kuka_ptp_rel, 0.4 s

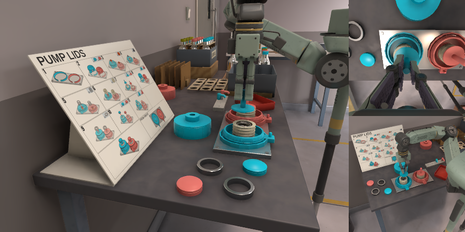R joints 40 112 -66 119 121 -98 101, 553 163 140, 0 0 -100, -27 -96 0, 11. Torso joints 570. Base. Camera 712 797 315, 4 -94 -35, -100 -3 -2

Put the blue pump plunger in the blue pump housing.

PTP_REL {A1 -1.33, A2 0.25, A3 -0.45, A4 0.00, A5 -0.05, A6 0.46, A7 1.16}
GRIP(7.8)
